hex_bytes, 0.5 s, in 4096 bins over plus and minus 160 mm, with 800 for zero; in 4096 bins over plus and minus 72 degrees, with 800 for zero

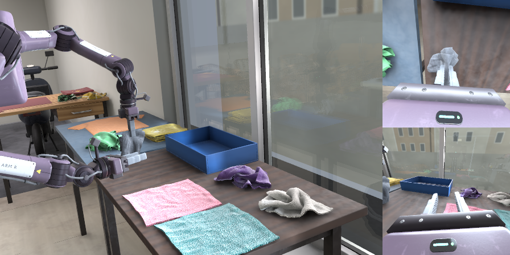R -210 398 1227, 78 0 63, 62 -14 -77, 42. L -290 415 1601, 0 100 0, 45 0 -89, 8. Base. Camera 544, -2 25 97, 100 8 0

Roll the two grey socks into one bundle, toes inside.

7FF8047FF8008008009F0837C46AF3800800800F59800800800
